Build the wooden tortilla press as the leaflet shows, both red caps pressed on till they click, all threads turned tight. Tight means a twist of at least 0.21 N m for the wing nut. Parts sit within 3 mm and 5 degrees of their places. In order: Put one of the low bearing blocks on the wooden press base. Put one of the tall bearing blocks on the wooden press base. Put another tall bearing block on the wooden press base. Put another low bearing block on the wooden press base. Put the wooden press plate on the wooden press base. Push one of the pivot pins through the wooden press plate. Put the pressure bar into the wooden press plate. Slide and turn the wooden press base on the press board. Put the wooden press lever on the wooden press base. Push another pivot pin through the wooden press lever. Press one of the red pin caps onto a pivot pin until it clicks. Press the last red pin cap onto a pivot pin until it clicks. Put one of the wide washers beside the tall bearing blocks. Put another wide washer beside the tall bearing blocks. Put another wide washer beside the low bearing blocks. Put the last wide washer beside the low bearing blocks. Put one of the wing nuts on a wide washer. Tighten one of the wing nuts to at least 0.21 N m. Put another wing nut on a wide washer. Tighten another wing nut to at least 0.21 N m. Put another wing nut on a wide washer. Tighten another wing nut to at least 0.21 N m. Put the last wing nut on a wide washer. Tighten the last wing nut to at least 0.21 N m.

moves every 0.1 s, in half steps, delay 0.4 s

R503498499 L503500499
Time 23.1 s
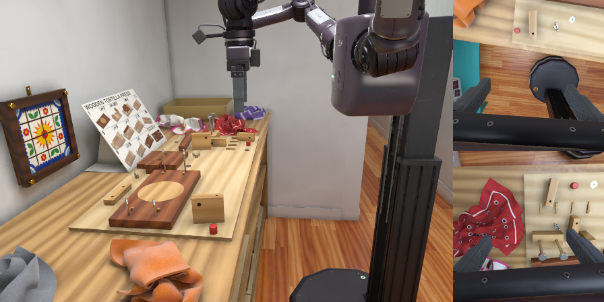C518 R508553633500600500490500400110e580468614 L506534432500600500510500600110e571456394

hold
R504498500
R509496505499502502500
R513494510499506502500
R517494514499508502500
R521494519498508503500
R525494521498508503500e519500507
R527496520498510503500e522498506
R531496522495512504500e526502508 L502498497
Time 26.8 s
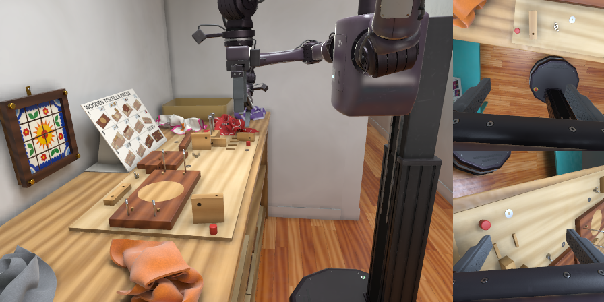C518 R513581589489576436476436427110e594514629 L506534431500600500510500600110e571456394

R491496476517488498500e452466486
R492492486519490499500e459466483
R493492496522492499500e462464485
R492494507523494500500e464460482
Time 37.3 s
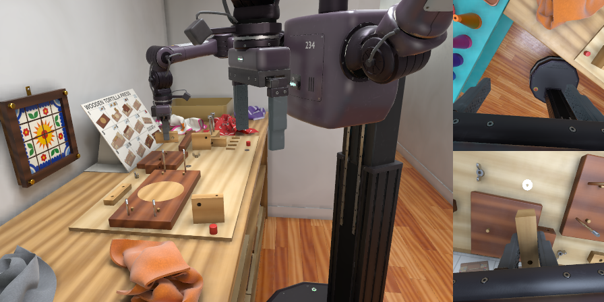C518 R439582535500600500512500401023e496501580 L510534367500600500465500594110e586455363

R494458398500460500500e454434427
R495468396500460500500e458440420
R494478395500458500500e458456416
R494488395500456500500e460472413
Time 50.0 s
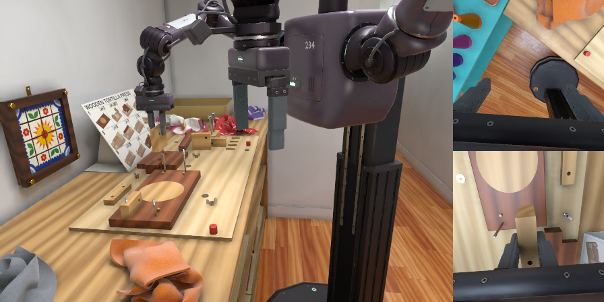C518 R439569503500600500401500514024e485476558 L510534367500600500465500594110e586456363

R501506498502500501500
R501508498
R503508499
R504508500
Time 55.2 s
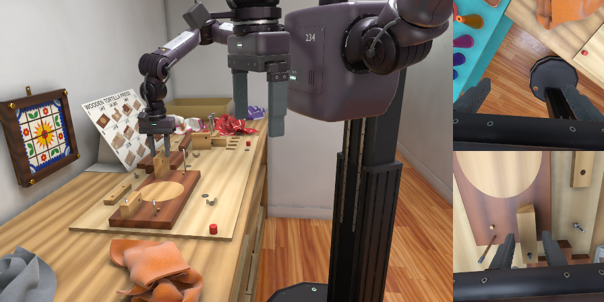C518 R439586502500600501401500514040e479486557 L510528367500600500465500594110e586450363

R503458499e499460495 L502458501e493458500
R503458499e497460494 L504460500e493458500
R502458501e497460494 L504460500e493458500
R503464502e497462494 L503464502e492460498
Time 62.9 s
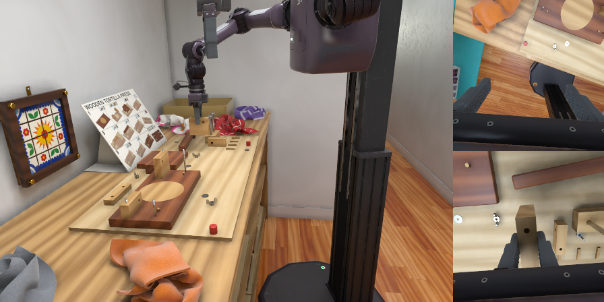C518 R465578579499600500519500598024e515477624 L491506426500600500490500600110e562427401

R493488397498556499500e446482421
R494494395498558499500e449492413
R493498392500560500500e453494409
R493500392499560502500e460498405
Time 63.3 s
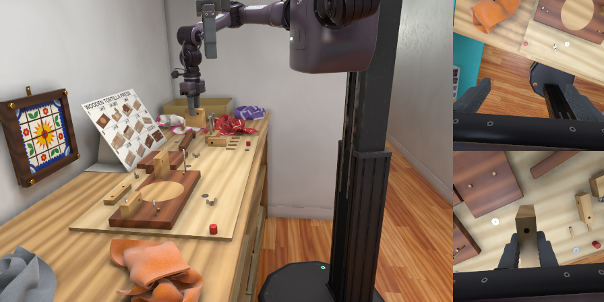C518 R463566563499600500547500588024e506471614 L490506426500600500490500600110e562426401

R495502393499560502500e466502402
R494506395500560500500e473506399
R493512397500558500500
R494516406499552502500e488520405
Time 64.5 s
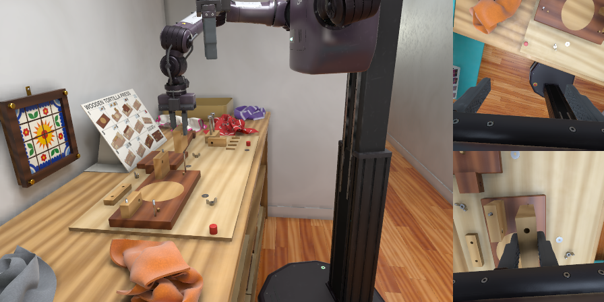C518 R458569499500600500599500488024e488472561 L490507425500600500490500600110e562427401

hold
R502498504
R503498506
hold
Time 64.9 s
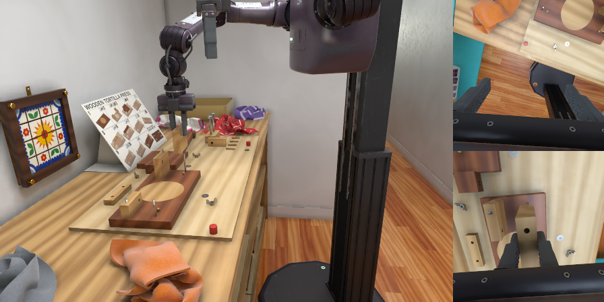C518 R457569499500600500599500487024e488472560 L490506425500600500490500600110e562427401

hold
hold
R502500504499502502500
R502502508
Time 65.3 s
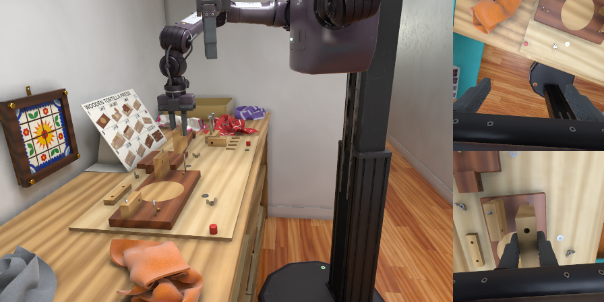C518 R458569499500600501599500487024e488472561 L490506425500600500490500600110e562427401

R502504508
R503508506
R502510504
R503508502
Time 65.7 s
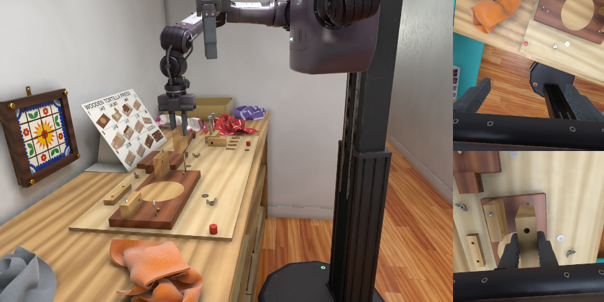C518 R457569499500600500599501487024e488472561 L490506425500600500490500600110e562427401

R503508502
R502508501
hold
hold
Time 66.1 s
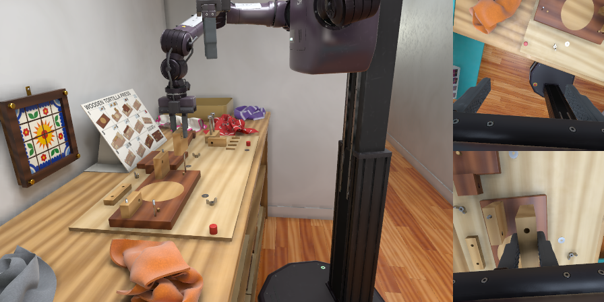C518 R457571500500600500599500486024e488473562 L490506425500600500490500600110e562427401

hold
R502514504
R502534504
R503554502
R501562503
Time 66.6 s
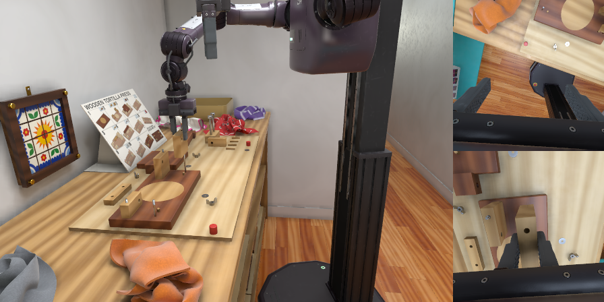C518 R457573500500600500599500486024e488475561 L490506425500600500490500600110e562427401

R503560502
R503550502
R503534502
R502516504
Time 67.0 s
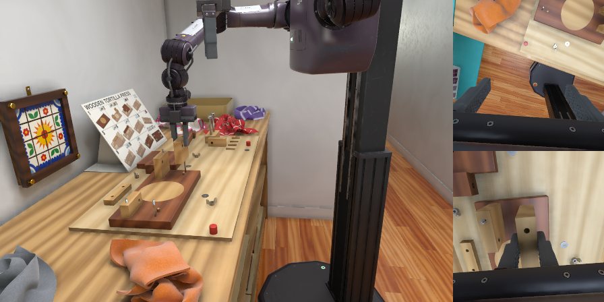C518 R457578500500600500599500487024e488479560 L490506425500600500490500600110e562427401

R502504504
R501500503
hold
hold
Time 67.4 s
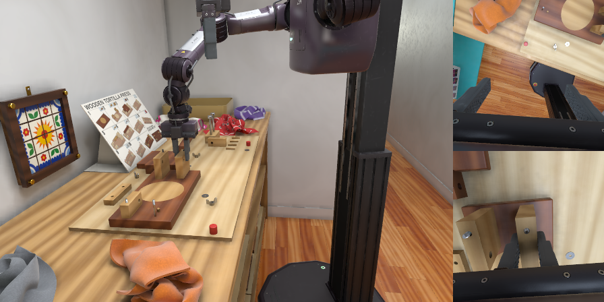C518 R458591500500600500599500486024e489486557 L490506425500600500490500600110e562427401

R501500503500500500516
R501498503
hold
hold
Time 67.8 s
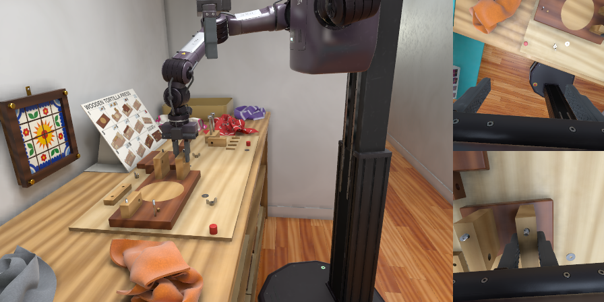C518 R458592500500600500599500486024e489486557 L491506425500600500490500600110e562427401

R503498502
hold
hold
hold
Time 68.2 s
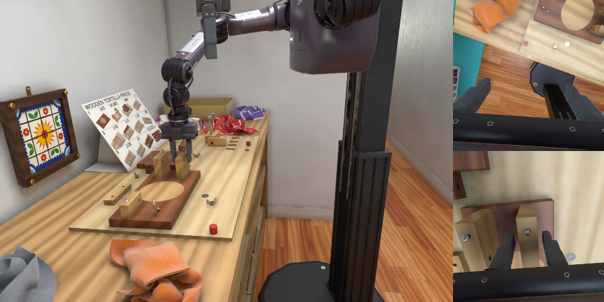C518 R457592500500600500599500486040e489486557 L490506425500600500490500600110e562427401

R502480504e500484500
R502462504499500502503
R506444510499496502500
R509434524500490500500
R515444555501476498500
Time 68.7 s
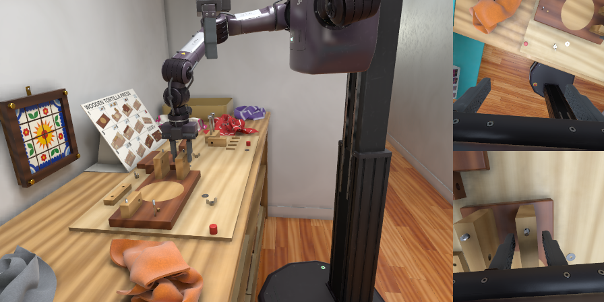C518 R458592500500600500599500486040e489486557 L490506425500600500490500600110e562427401

R523464585501464498500
R527478601500458500500e509462588
R530482605500454500500e516464588
R530486605501452498500e523466585
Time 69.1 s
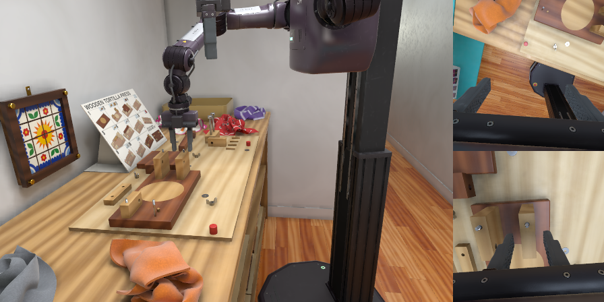C518 R458581502499600500599501490043e488479563 L490506425500600500490500600110e562426401

R529492607501454498500
R528496604500454500500
R530498605500454500500
R529500607501454498500e546504584
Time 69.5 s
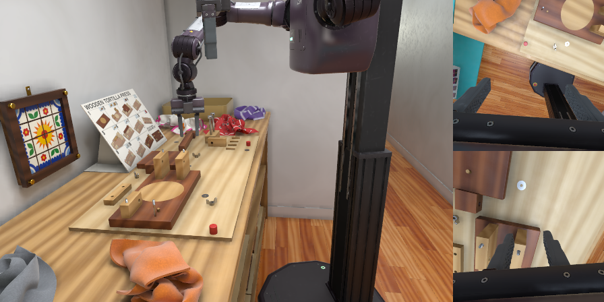C518 R463575522499600500598501521043e490470582 L490506425500600500490500600110e562427401

R529500607501452498500e557528593
R528506604500452500500e565538588
R528514604500454500500e567532576
R526524598502458501500e565534563
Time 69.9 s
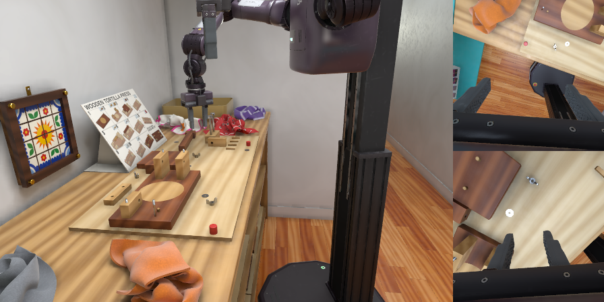C518 R469574545499600500584501554043e498465602 L490506425500600500490500600110e562427401

R525538588502460501500e559536550
R524554583501460498500e550534538
R521560579500462500500e540526527
R519558571502468501500e536526521 Le495498504
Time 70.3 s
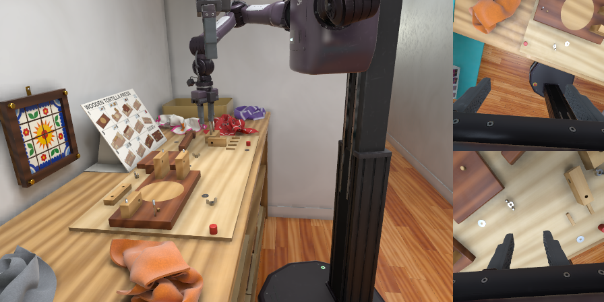C518 R475575568500600499560501580043e513471622 L490506426500600500490500600110e562427401

R516548560502474501500e529524514
R513534542500482500500
R508520526500488500500
R504508509
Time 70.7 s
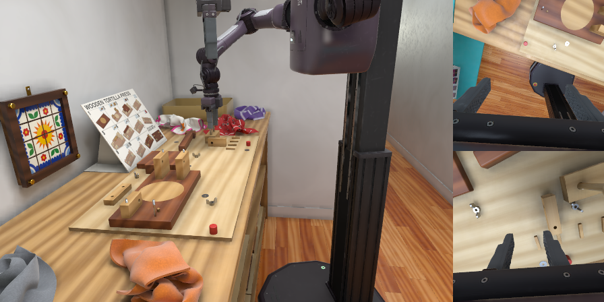C518 R480587587500600500534500594043e525478631 L490506426500600500490500600110e562427401

hold
hold
R503498499
hold
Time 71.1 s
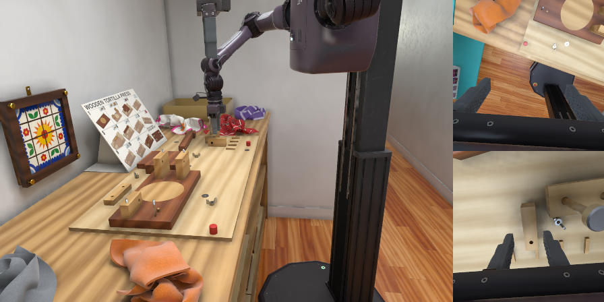C518 R482595597500600500520500598043e530482634 L490506426500600500490500600110e562426401

hold
R502498497
hold
hold
hold
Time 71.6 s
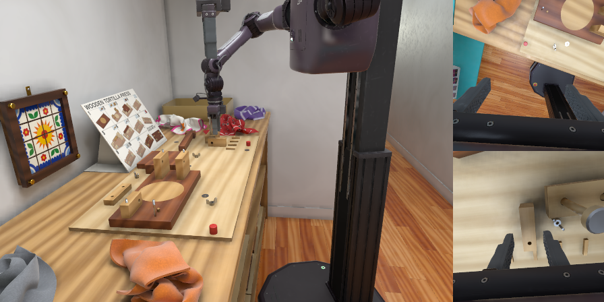C518 R482595597500600500519500598043e530482634 L490506426500600500490500600110e562426401

R503514499
R503530499
R501542498
R501548498
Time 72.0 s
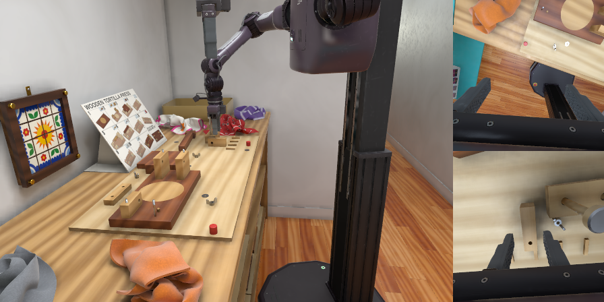C518 R482595597500600500519500598043e530482634 L490506426500600500490500600110e562426401

R502540501
R502524501e494518494
R501510498
hold
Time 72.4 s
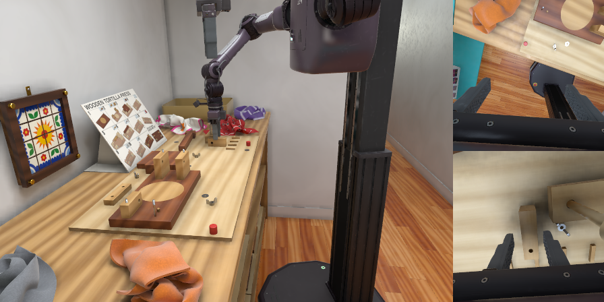C518 R482603596500600500520500598043e527484632 L490506426500600500490500600110e562426401

hold
R503498499499502502460
R503498499499502502460
R502498501500500500460
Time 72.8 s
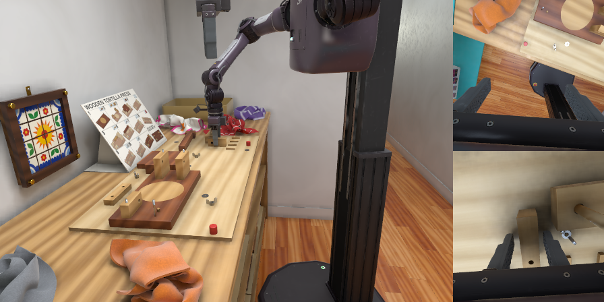C518 R482608597501600500519500598043e525487630 L490506426500600500490500600110e562426401

hold
R501500498500500500471
hold
hold
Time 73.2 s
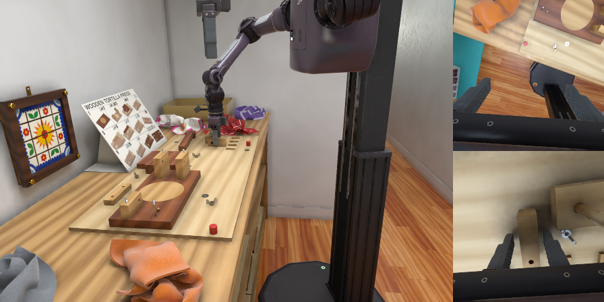C518 R482608597500600500520500598036e526487631 L490506426500600500490500600110e562426401

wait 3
R503478499
R503454499
R501430498
R503420499
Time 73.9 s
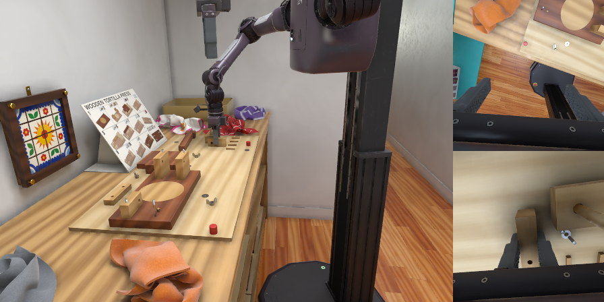C518 R482608597500600500520500598023e525487631 L490506426500600500490500600110e562426401

R503434499
R503460499
R502482501
R500494500
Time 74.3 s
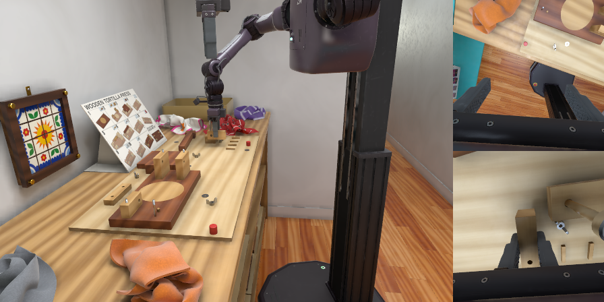C518 R482596596500600500520500598023e530484633 L490506426500600500490500600110e562426401

hold
hold
B500501501
B503508509
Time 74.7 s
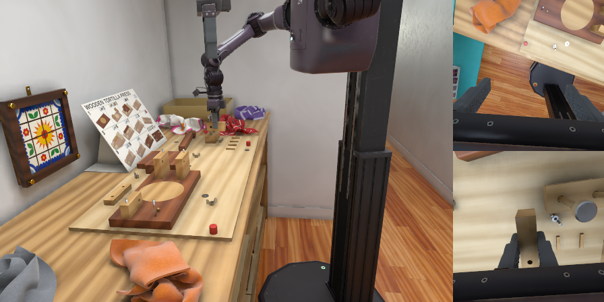C518 R482589597500600500520500598023e533482635 L490506426500600500490500600110e562426401

B509521523
B514535539
B517545551
B519551557
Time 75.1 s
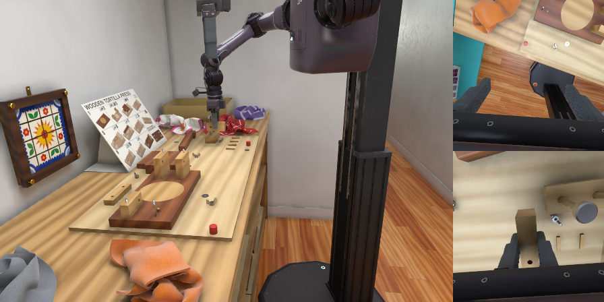C518 R482589596500600500520500598023e533482635 L491506425500600500490500599110e562426401

B519551556
B517545549
B513534538
B508519523
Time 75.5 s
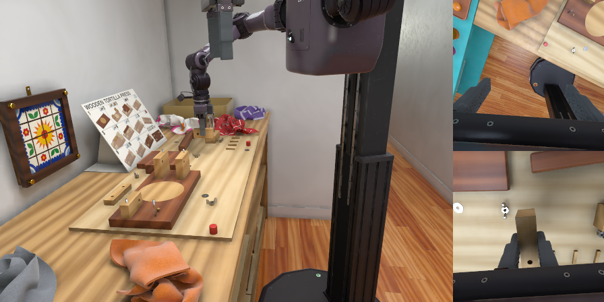C518 R467589565500600500507500600023e516482614 L498506397500600500477500597110e570427385

hold
hold
hold
hold
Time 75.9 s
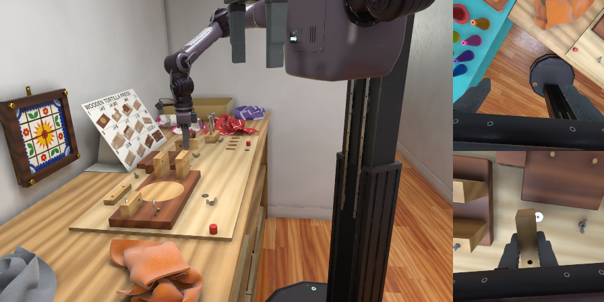C518 R458588531500600501494499600023e497482583 L509507367500600501465499594110e585426363

hold
hold
hold
R503498502
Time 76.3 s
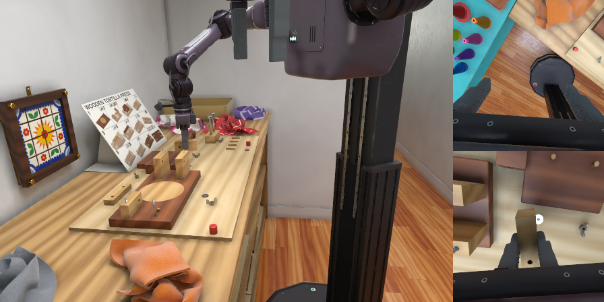C518 R457589531500600499493501600023e496482581 L510506369500600499464501593110e586426362

hold
hold
R500482484500510500500
R498462460500522500500
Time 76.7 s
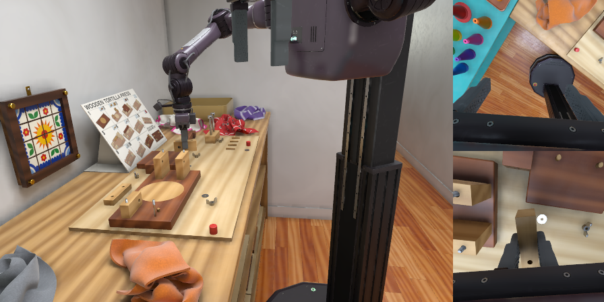C518 R457589529500600500493500600023e495482580 L510507366500600500464500593110e586426362

R498442436500532500500
R497430422500542500500
R494432414500548500500
R495442409501552498500
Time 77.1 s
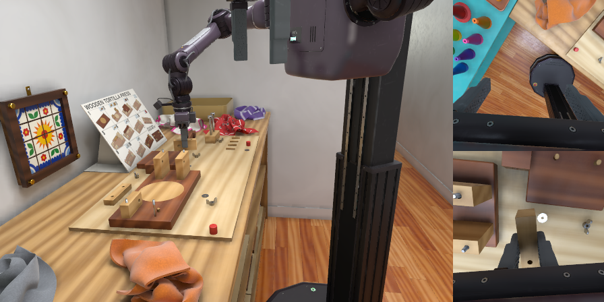C518 R456586527500600499499501600023e495482580 L510506367500600500464500593110e586426362

R493458404501556498500e440484428
R494474398500558500500e442474413
R494486390500560500500e442468400
R493494388500562500500e449468392
